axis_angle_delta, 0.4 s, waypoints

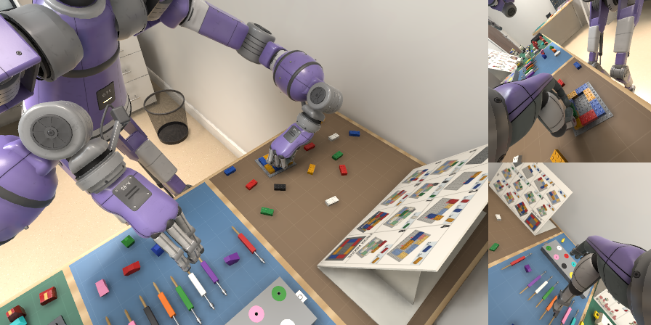R 419 -206 225, 0 0 -100, 100 0 0, 96, tips 15 -12 123, 21 106 124, 4 106 125, -13 107 122. L 442 192 17, 0 0 -100, 46 89 0, 0, tips 18 -37 104, 19 -57 105, 7 -43 66, -10 -41 59. Base. Camera 658 -331 655, -37 55 -75, 85 52 -4

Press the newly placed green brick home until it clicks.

right position: 0.0 0.0 0.0
left position: 0.0 0.1 1.0; rotation: 0.82 -0.56 0.12 0.1; gripper: 1.8; thumb: -0.1 1.5 0.3; index: -0.3 -1.8 0.4; middle: -0.1 0.0 0.8; ring: 0.0 0.0 0.7
base: 0.0 0.0 0.0
